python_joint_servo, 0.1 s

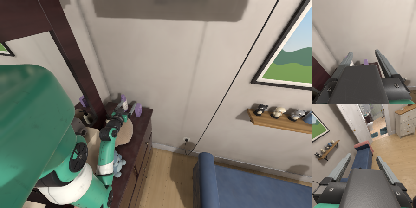R joints 0 -29 135 -1 -32 34, 353 -199 248, 96 0 -27, -15 -84 -52, 80. L joints 88 -11 130 21 -38 -25, 72 629 313, 26 96 -12, 96 -27 -11, 71. Torso joints 501. Base. Head 86 43. Camera 206 83 808, 5 73 -68, 100 -7 0
right.servo_j([-0.004, -0.500, 2.359, -0.012, -0.564, 0.587])
right.gripper.move(0.080)
left.servo_j([1.527, -0.195, 2.269, 0.367, -0.655, -0.429])
left.gripper.move(0.071)
torso.move(0.501)
base.move(0.000, 0.000, 0.000)
head.move(1.500, 0.749)

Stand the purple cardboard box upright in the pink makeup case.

right.servo_j([0.003, -0.500, 2.360, -0.001, -0.565, 0.575])
left.servo_j([1.528, -0.198, 2.271, 0.368, -0.655, -0.430])
base.move(0.009, 0.025, -0.002)
